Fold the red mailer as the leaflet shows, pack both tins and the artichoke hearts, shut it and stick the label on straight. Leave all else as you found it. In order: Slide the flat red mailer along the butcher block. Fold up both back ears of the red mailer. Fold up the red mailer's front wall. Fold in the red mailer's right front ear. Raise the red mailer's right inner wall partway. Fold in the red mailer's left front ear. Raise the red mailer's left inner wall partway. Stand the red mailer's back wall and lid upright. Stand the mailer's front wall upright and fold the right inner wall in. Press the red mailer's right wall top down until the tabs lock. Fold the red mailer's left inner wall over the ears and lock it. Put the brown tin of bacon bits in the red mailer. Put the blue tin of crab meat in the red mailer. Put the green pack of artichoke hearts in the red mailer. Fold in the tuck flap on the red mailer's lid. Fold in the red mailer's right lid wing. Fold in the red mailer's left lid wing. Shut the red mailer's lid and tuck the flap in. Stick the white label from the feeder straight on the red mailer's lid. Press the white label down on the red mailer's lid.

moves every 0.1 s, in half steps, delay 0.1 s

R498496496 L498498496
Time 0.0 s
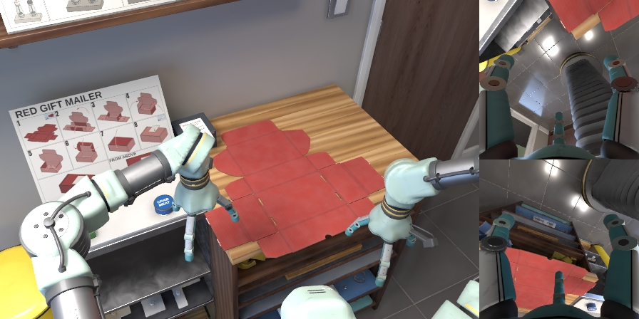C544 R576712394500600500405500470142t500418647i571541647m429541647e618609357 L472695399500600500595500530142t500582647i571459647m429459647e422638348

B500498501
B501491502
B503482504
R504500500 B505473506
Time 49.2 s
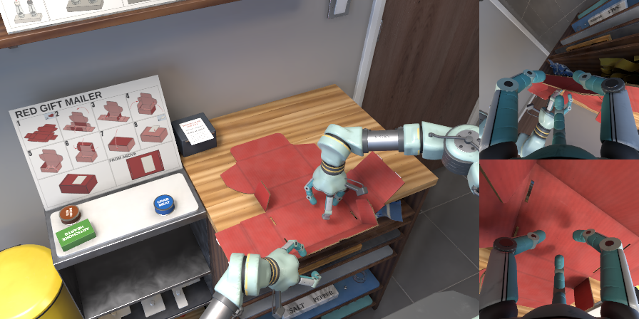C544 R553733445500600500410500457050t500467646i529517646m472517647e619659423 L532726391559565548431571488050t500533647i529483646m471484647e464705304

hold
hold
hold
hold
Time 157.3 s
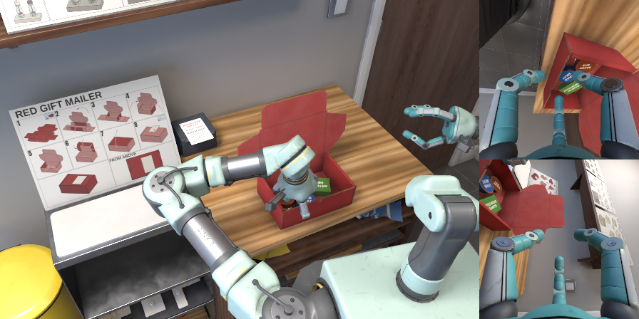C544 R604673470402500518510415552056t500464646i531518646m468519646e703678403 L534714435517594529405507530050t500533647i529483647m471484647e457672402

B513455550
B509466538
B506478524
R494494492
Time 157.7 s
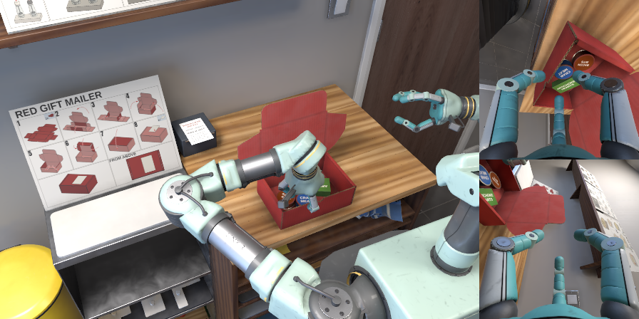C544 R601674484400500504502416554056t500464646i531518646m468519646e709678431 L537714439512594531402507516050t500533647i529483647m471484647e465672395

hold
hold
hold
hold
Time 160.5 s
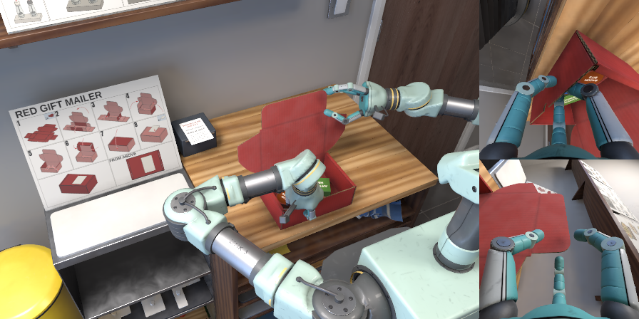C544 R554673490400500502501420560056t500464646i531518646m468519646e679675462 L538728439512594531401508515005t500507647i511493648m489494647e466681395

Lm505503499
Lm505503500
Lt500489494i486508492m513507491
Lt500481488i477514484m522512482
Lt500478485i474515480m525514477
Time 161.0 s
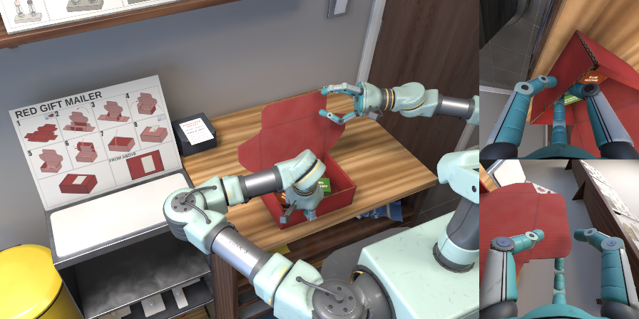C544 R551673490400500502501420560056t500464646i531518646m468519646e676675463 L538728439512594531401508515001t500506646i510494646m494497647e466681395

Lt500479486m524514479
Lt500480487i476515482m524514480
hold
L501494497
R499496494
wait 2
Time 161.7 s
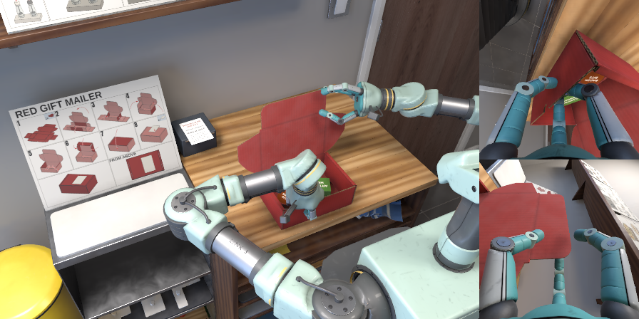C544 R551673490400500502501420560056t500464646i531518646m468519646e676675463 L538728439512594531401508515000t500505646i509494645m494497646e466681395

L499496498
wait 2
R499498498506500499500t500507500i493496500m507496500 L499502498
R499498498513500499500t500511500i490494500m510494500 L499510498502500499500
R499496498523500499500t500511500i490494500m510494500 L499514498
R500496496530500500500t500507500m507496500 L498514496
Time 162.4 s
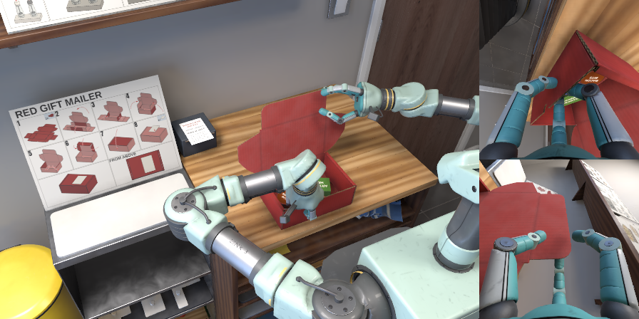C544 R551673490400500502501418558044t500470646i526515646m473516647e676675463 L538728439512594531401508515000t500505646i509494645m494497646e466682395

R498496496537500500500t500507498i491495496m510494496 Lt500477485i474517479m527516476
R499500498539500499500t500502500i498499500m502498500 Lt500475482i471518475m530517472
R499498498539500499500t500505498i493496497m507495497 Lt500473479i469520472m532519468
R499498498539500499500t500515493i482490490m519489489
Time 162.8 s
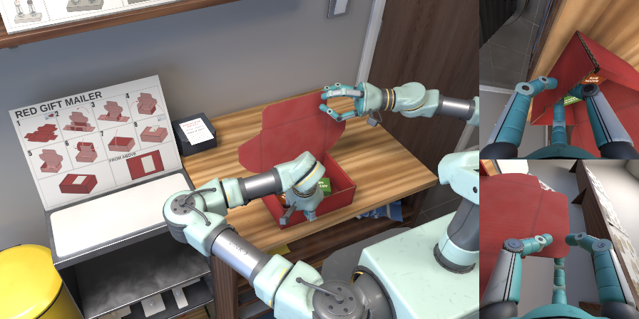C544 R551673489400500502501408540024t500479645i517510644m483510645e676676463 L538728439513594532401508515000t500505645i508494645m494497646e466682395

R500498496539500499500t500525486i470483478m531483477 L501512497t500473480
R500498496537500500500t500519490i477487484m525486482
R500496496534500499500t500509496i494497498m519490489
R502498495532500499500t500504499i499499501m515493492
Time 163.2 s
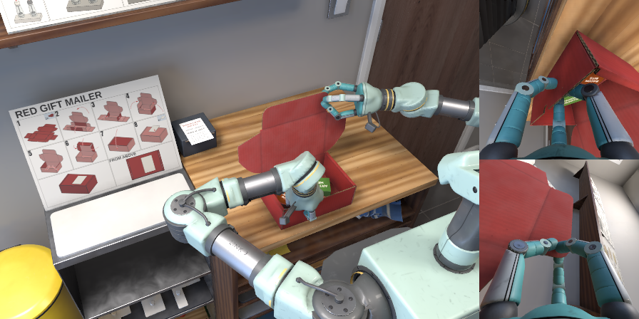C544 R551673489400500501500402518002t500490641i502501636m487506643e676677463 L538729439513594532401508515000t500504645i508494645m494497645e466682395

R504498490537502500500t500502500i502501502m512495494
R506500484541502500500t500499501i506503504m509498496
R508504479552502500500t500497502i508504505m507500498
R508506477558500499500t500495502i509504505m506502499 Li470520473
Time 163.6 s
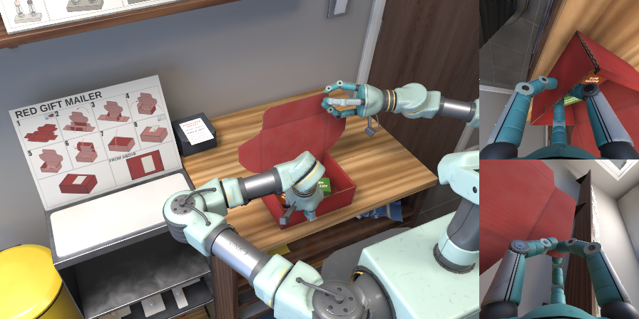C544 R552673488400500502500400498005t500489642i502502639m483505645e677678463 L538729439513594532401508515000t500504645i508494645m494497645e466682395

R509512475565500499500t500494503i508504504m505503499
R509514475566500498500t500492503i506503503m505503499
R509518475569500499500t500492504i505503502m505503499
R508520477569500499500t500491504m506502499
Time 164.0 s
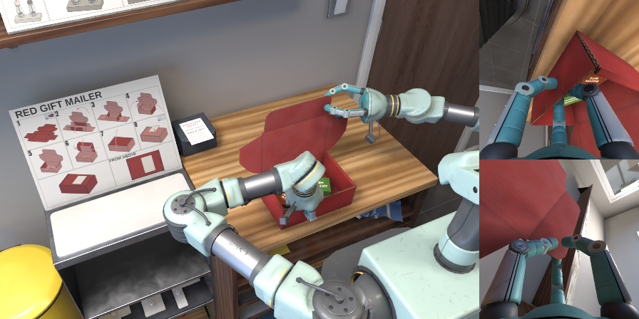C544 R554675484400500502499408462016t500489642i512507644m478507647e679681461 L538729439513594532401508515000t500504645i508494645m494497645e466682395

R504522479571500498500i503501501
R503524481570500496500t500493503i501500500m510501498
R502528484570500496500t500494503i499499500m513500497
R501530487568500497500t500495502i497499499m515500496
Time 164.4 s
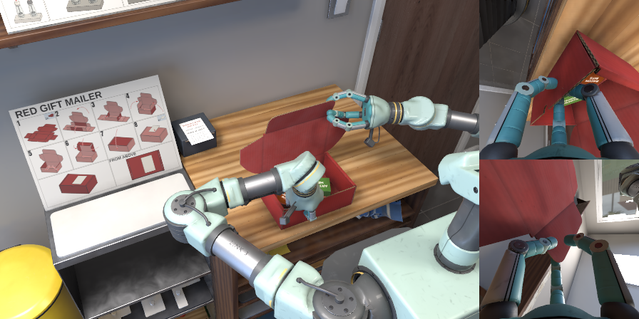C544 R556678481400500502499431427023t500488643i515509645m473508648e682685460 L538729439513594532401508515000t500504645i508494645m494497645e466683395

R500532489568500497500m515499496
R499532492569500499500
R498534494570498496500m514499496
R497536497570498496500
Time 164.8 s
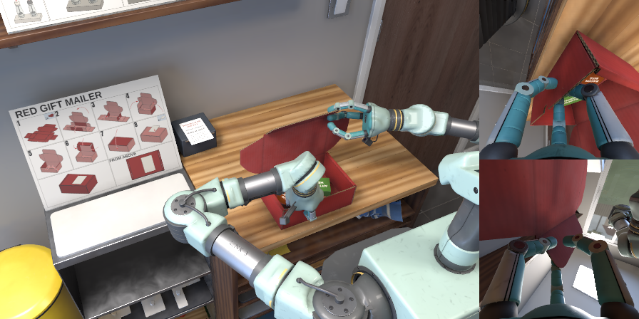C544 R556682479400500503498467406021t500487643i513508645m473508648e682690459 L538729439513594532401508515000t500504645i508494645m494497645e466683395

R496534502570500496500
R495536504568500497500t500499501i498498499m516498495
R493534505566500498500t500501500i497498498m517497495
R491532508564500497500t500503499i496497498m517497495
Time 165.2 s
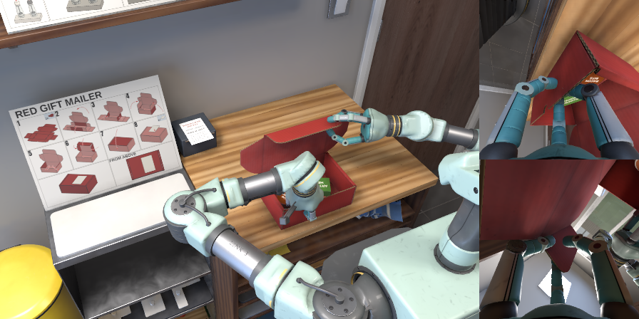C544 R556688479400500502498509400022t500484645i512508644m475508647e682698458 L538729439513594532401508515000t500504645i508494645m494497645e466683395

R491528510558500497500t500501500i498499499m514498496
R492522512549500499500t500499500i501501500m509501497 Li470521474
R495518509539500499500t500497501i504502501m506503498
R494514507530500498500t500496501i505503502m504504499
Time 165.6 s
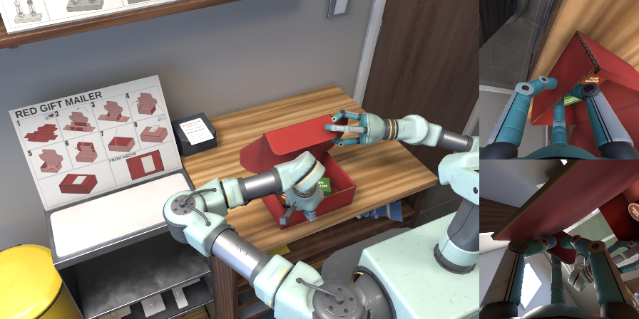C544 R555692481400500502498543410014t500486644i510506643m481504646e679705457 L538729439513594532401508515000t500504645i508494645m494497645e466683395

R497510503t500496501
Rt500498501
R497504499t500502500i497498499m509502498
Rt500505498i493496497m513499496
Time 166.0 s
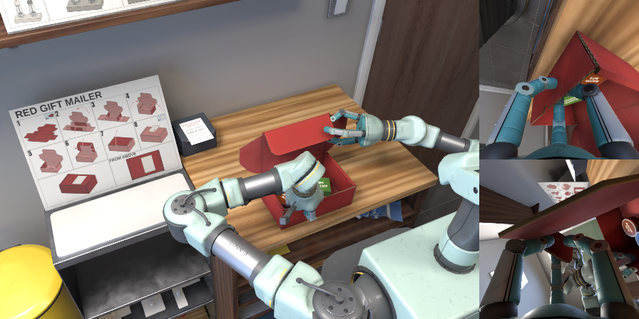C544 R555694482400500502498555417021t500482645i514508645m480505646e678708457 L538729439513594532401508515000t500504645i508494645m494497645e466683395

Lt500473479i471521474
Rt500503499i497498499m511500497
Rt500500501i502501501m508502498
R499502498496500500500t500499501i504502502m506501499
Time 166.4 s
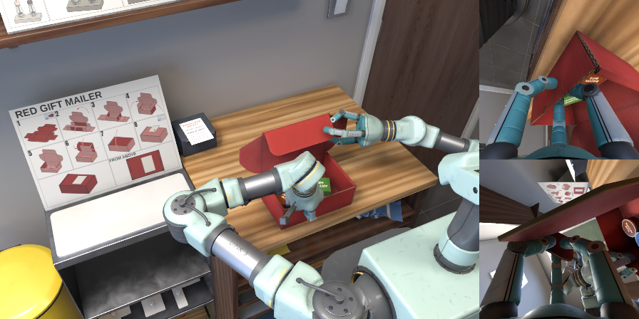C544 R555694482400500502498555417013t500485644i508505642m482504645e678708457 L538729439513594532401508515000t500504645i508494645m495497645e466683395

R505498496478500499500t500495501i507504502m502503499
R508492492459500500500t500488501i513508503m494507500
R513486490442500501500t500484502i516509503m490510501
R515484489437500501500t500486501i513508502m491509501
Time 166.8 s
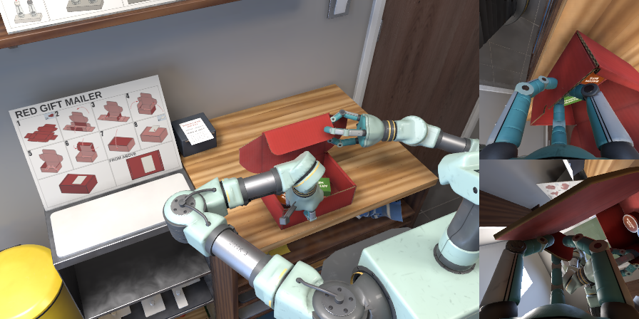C544 R556693481400500502498547412024t500480646i515509645m479506646e679706457 L538729439513594532401508515000t500504645i508494645m495497645e466683395

R526484489437500501500t500490500m494508500
R537484491444500500500t500493500m498507499
R557486491451500501500t500496500m500506499
R571488494457498501500t500501500m502504499
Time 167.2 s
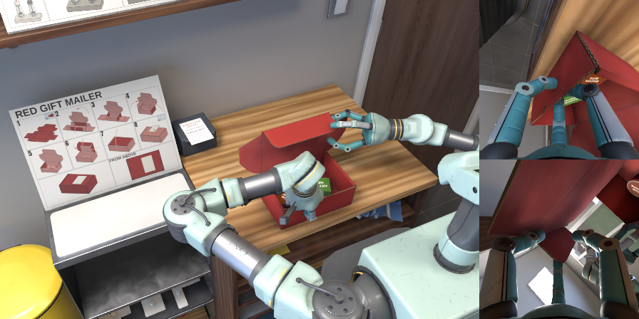C544 R560691480400500502498512401053t500465646i528516647m468517647e684701455 L538729439513594532401508515000t500504645i508494645m495497645e466683395

R579490497462498497500t500503500m503502500
R578494504469498489500m502498500 Lt500472479
R559500521481498471500m502496500
R536510535496496454500
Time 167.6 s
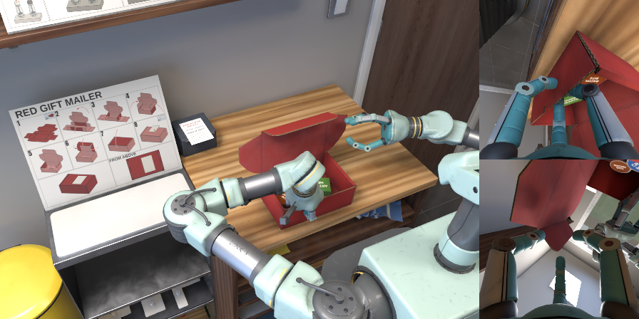C544 R573690479400503502498487401052t500466646i528517647m470520646e694699449 L538729439513594532401508515000t500504645i508494645m495497645e466683395

R516514548506496443500m501498500
R506520550511494439500
R502520551513494438500
R502520551515494437500
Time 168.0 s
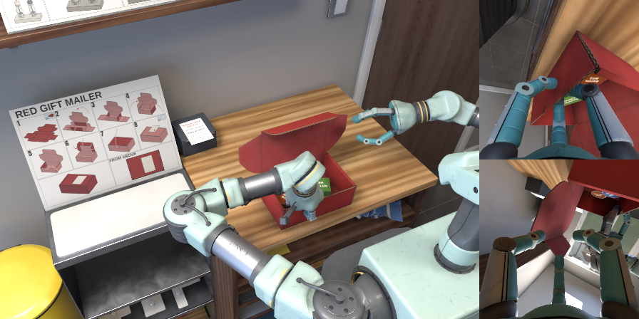C544 R578693486405532499497488401050t500467646i528517647m471517646e693687452 L538729439513594532401508515000t500504645i508494645m495497645e466683395

R500518550515496437500
R500516546514496440500
R500510530511496459500
R500504515506498478500
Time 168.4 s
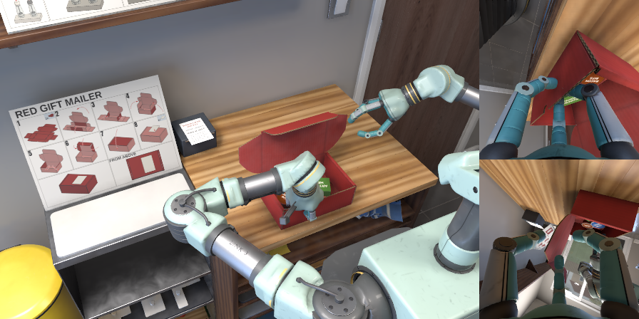C544 R579698496423564500497497400050t500467646i528517647m472517646e682677460 L538729439513594532401508515000t500504645i508494645m495497645e466682395

Lm532519469
hold
hold
hold
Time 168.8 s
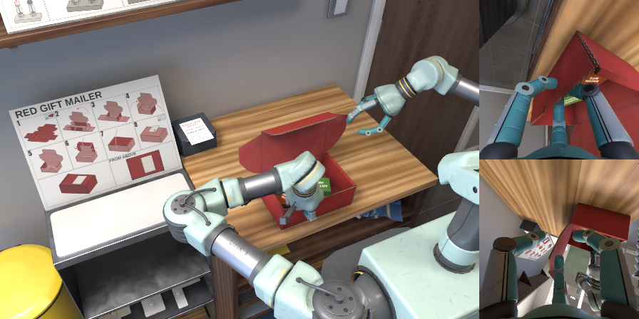C544 R579699498429571501498500400050t500467646i528517647m472517646e679674461 L538729439513594532401508515000t500504645i508494645m495497645e466682395

Li472521475
hold
R499500498
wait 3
R476502484
R457508470
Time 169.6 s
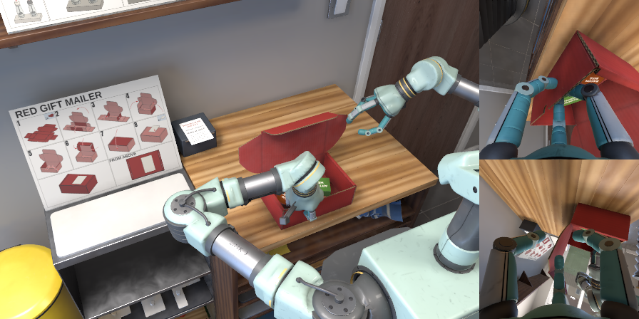C544 R579699498429571501498500400050t500467646i528517647m472517646e679674461 L538729439513594532401508515000t500504645i508494645m495497645e466682395

R444512454500502500500
R451512447500506500500
R470510439500522500500
R486510430500536500500
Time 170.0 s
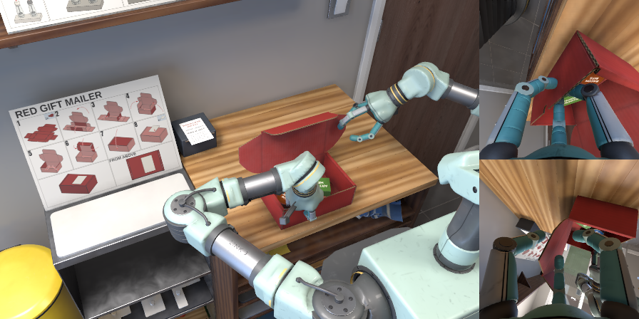C544 R571701492429571502497500400050t500467646i528517647m472517646e676674463 L538729439513594532401508515000t500504645i508494645m495496645e466682395

R490508426500546500500 Lt500472478
R483508425500548500500
R470508430498542501500t500502500
R458508437498534501500t500504500
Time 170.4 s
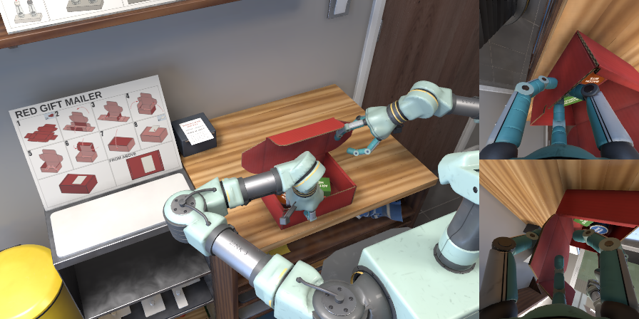C544 R569703481432571519473501404052t500464647i528517647m472517646e678673462 L538729439513594532401508515000t500504645i508494645m495497645e466683395

R449508446498524501500t500505499
R439508454i496497499m503498500
R431506466t500509497i492495497m507496498 L499512498
R428504483500498500500t500512497i488493496m511494497
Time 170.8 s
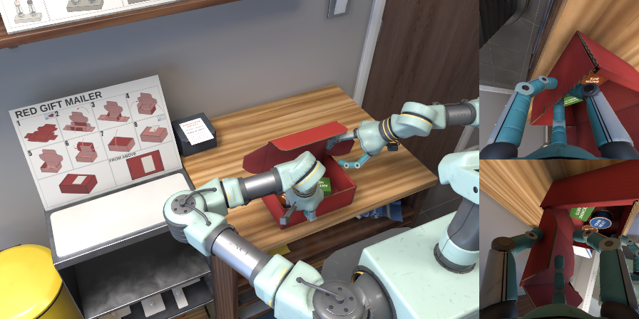C544 R562705471436570530457500410052t500463647i528516647m472516646e668671466 L538729439513594532401508515000t500504645i508494645m495497645e466682395

R428502500499494498500t500504500i504502501m497502501
R432500518i507504502
R439498535500496500500e448500511
R447498544
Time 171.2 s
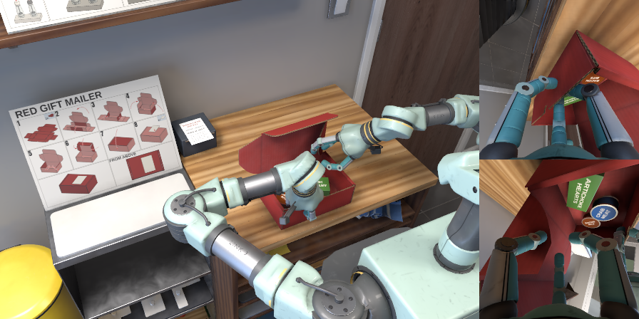C544 R550705470436571529459500409044t500469647i525514646m475515646e655671470 L538729439513594532401508515000t500504645i508494645m494497645e466683395

R465498535t500499500
hold
R497498503t500498500
hold
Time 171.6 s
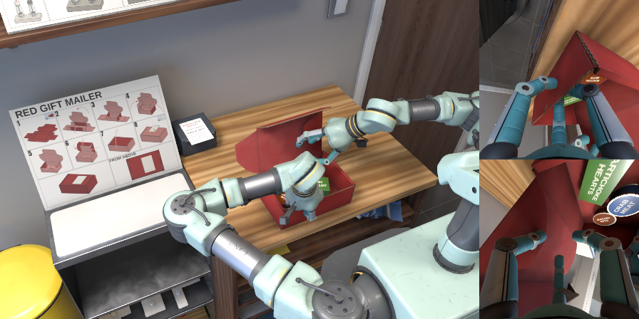C544 R543705476435571529460500409049t500468647i528516646m472517647e649671471 L538729439513594532401508515000t500504645i508494645m494497645e466683395

Rt500498500 Li472521476
Rt500497500
hold
Rt500497501
hold
R505498491 L501508497t500485490i485512490m518511487
R512498477 L501500497500500500500t500499500i499500500m501500500
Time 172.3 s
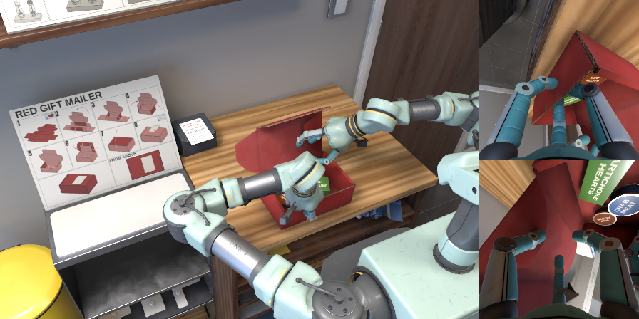C544 R543705476435571529460500409049t500467646i528516646m472517647e650671471 L538729439513594532401508515000t500504645i508494645m494497645e466683395

R519498464 L502496499t500501500i501499500m499499500
R524496455 L502496499t500502500i502499500m498499500
R525496452 L501492497t500503499i502499499m498498499
R527494452 L501482497t500509500i507496500m493496500
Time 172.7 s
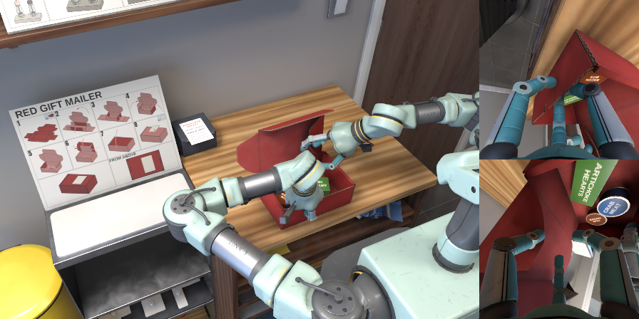C544 R546705471435571529459500409051t500465647i528516646m472517647e651671470 L538728439513594532401508515004t500507646i511493645m492495646e466682395

R529496451 L501458497t500520500i517491500m485491500
R535494448t500501500e517492495 L501428497t500523501i519490501m481489500
R539496444499500498500e519486494 L489408494502502499500i512494501m485491500
R542496445496500495500t500502500 L471402488508508499500i504498501m492495501
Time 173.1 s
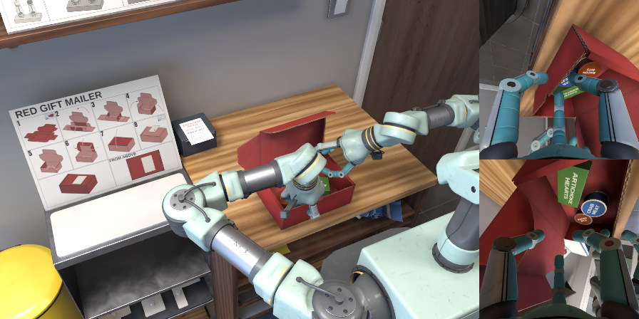C544 R551705463435570529459500409051t500465647i528516646m471517647e654670470 L538720439513594532401508515041t500528646i527484646m477487646e466678395

R540500450492502491500 L443418479514516496500
R534500457487506484500 L416442471519522494500
R528502464484508478500 L396462466521528493500
R521504472480510474500 L387472463524530494500
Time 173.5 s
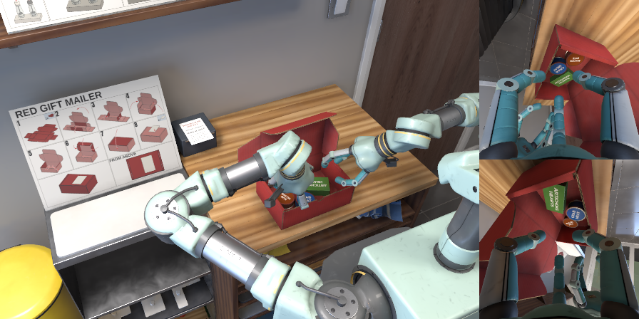C544 R559705455440576526457498410050t500467647i528516646m471517647e657666469 L528707436518591538404509525050t500533646i528483646m472483647e459672385

R516506480478510473500 L386474472525532494500
R512508488478510473500 L389474490525532494500
R509510492478510474500 L399478517525530494500
R505514496481510476500 L411480546524528494500
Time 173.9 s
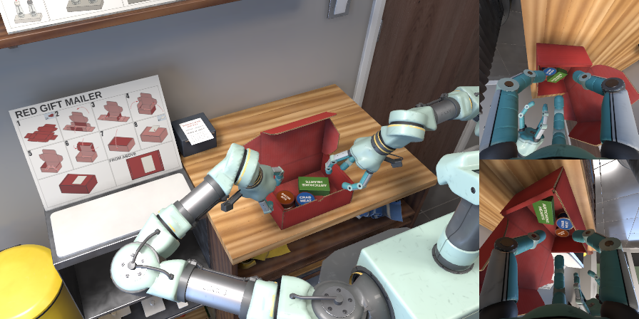C544 R562707451455587519451494413050t500467647i528516646m471517647e652662469 L508702433530583547411508544050t500533646i528484646m472483647e448677359

R498518496482508479500 L425486569522526495500
R491520495486506482500 L436488584520522496500
R487522495491504489500 L444490589518520497500e507510538
R482522494 L448490592518520497500
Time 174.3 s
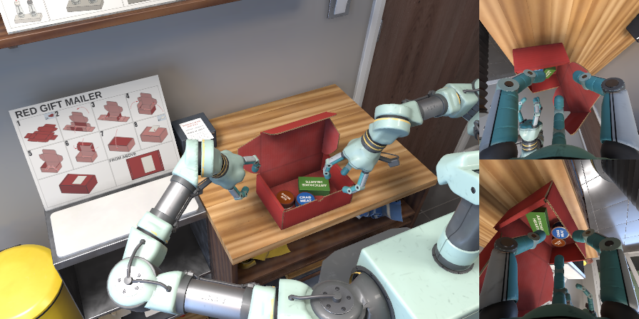C544 R561710450467594512446492416050t500467647i528516646m471517647e646660470 L495700445540576552419504558050t500533646i528484646m472483647e447681353

R486518493 L460490574514516498500
R491508495 L478492544511510500500
L493496514
hold
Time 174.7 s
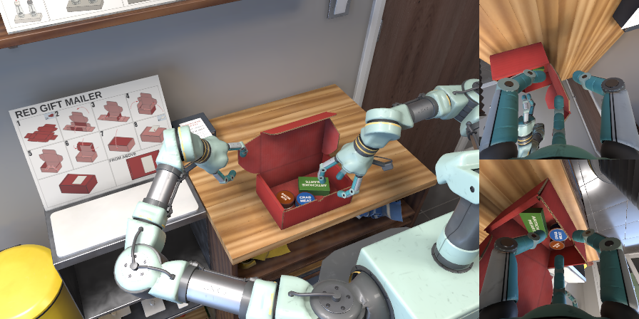C544 R558713450469594511446492416050t500467647i528516646m471517647e642662470 L488699457546571553424500565050t500533646i528484646m472483647e448682360

hold
hold
hold
hold
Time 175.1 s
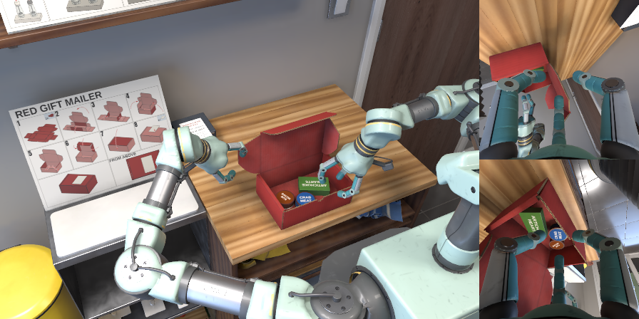C544 R558713449468594511446492416050t500467647i528516646m471517647e641662470 L488699456546571554424500565050t500533646i528484646m472483647e448683360

R505498502 L505498502
L507498501
hold
hold
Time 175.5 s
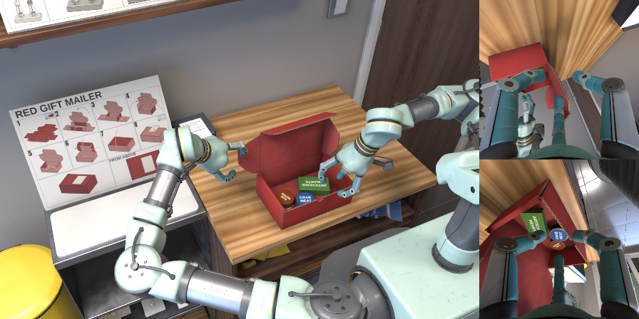C544 R559713450468594511446492416050t500467647i528516646m471517647e642662470 L488699457546571554424500565050t500533646i528484646m472483647e448683361

hold
R502522499t500504500i498499501m503498500
R501544502500498500500t500506500i496498501m505497500e500524504
R503564501t500506500i496498500
R502560499t500506500i495497500m505497500
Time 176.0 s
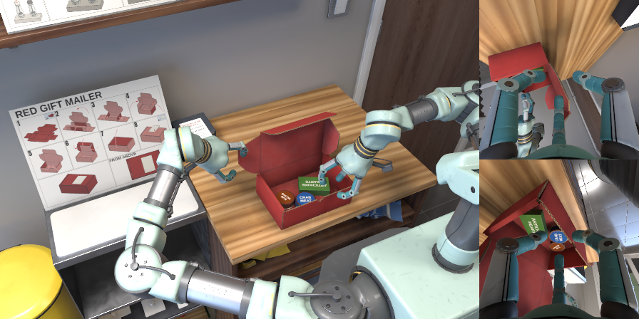C544 R559716450468594511446492416045t500470647i527516647m474515647e642664471 L489699457546571554424500565050t500533646i528484646m472483647e448683361

R503550497t500506500i495497500m505497500
R503536497t500506500i495497500m505497500
R503520497t500506500i495497500m505497500
R503510497t500506500i495497500m505497500
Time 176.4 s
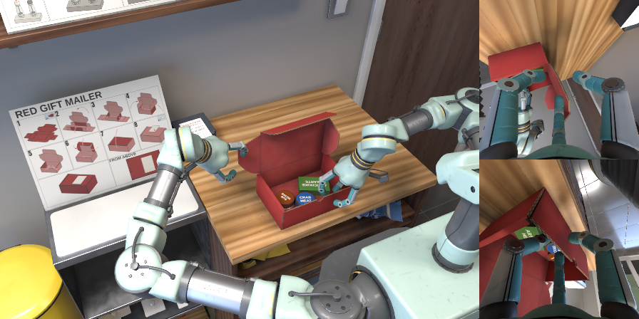C544 R559726450468594511447492416031t500478647i521512647m479512647e642669472 L489699457546571554424500565050t500533646i528484646m472483647e448683361

Rt500506500i495497500m505497500
R503498497t500506500i495497500m505497500
Rt500506500i495497500m505497500
R503496497t500506500i495497500m505497500
